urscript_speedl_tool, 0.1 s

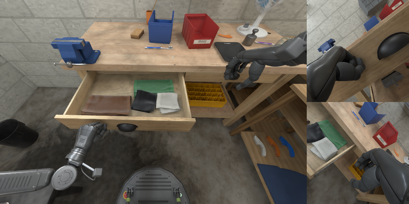R 273 265 282, 0 100 0, -31 0 95, 35, tips 15 22 124, 21 72 125, 4 72 125, -12 72 121, -28 75 109. L -242 510 228, 14 67 73, -13 74 -66, 0, tips 35 -63 100, 21 -42 63, 5 -40 64, -10 -38 59, -22 -37 54. Base. Head 0 46. Camera 1271, 0 81 59, 100 0 0

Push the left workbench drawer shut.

speedl(in_tool([0.000, 0.000, 0.000, 0.00, 0.00, 0.00]), a=5) # right
rq_move(163) # right
set_thumb([0.000, 0.000, 0.000]) # right
set_index([0.000, 0.000, 0.000]) # right
set_middle([0.000, 0.000, 0.000]) # right
set_ring([0.000, 0.000, 0.000]) # right
set_little([0.000, 0.000, 0.000]) # right
speedl(in_tool([-0.010, -0.036, 0.043, 0.00, 0.00, 0.00]), a=5) # left
rq_move(255) # left
set_thumb([0.000, 0.000, 0.000]) # left
set_index([0.000, 0.000, 0.000]) # left
set_middle([0.000, 0.000, 0.000]) # left
set_ring([0.000, 0.000, 0.000]) # left
set_little([0.000, 0.000, 0.000]) # left
set_base([0.000, 0.000, 0.00])
set_head([0.00, 0.00])
